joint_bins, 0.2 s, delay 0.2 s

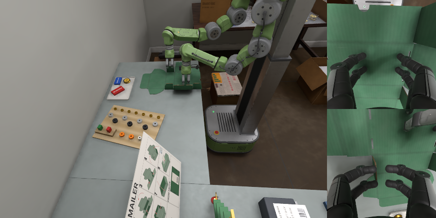R joints -10 6 42 53 145 122 59, 544 -81 59, 0 13 -99, 0 99 13, 16, tips 18 -17 128, 18 16 128, -18 16 128, -18 -16 128. L joints -24 -7 29 82 134 128 68, 426 40 17, 1 0 -100, 0 100 0, 69, tips 19 43 146, 18 -43 146, -18 -43 146, -18 43 146. Torso joints 718. Base. Camera 451 1084 852, 11 -67 -73, -99 -7 -8

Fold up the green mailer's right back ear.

123 132 120 126 133 119 137 41 128 129 129 128 126 129 128 126 128 128 129 128 128 128 128 129 128 128 128 156 128 128 128 128 128 128 128 128 128 128 128 128 128 128 128 128
